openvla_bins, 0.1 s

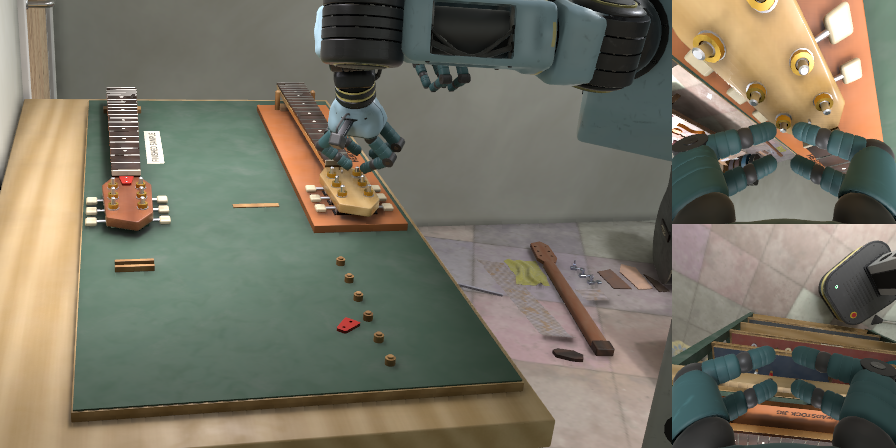R 189 -241 1767, -7 91 40, 36 40 -84, 13, tips 19 -15 109, 19 15 109, -19 14 109, -19 -14 109. L 40 -90 1497, 8 72 69, -92 -21 33, 13, tips 19 15 109, 19 -14 109, -19 -14 109, -19 14 109. Base. Camera 574, 7 -91 -40

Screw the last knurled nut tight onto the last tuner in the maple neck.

128 128 128 128 128 128 30 128 128 128 128 128 128 128 128 128 128 128 128 124 128 127 131 87 110 28 128 128 128 128 128 128 128 128 128 128 128 128 128 128 128
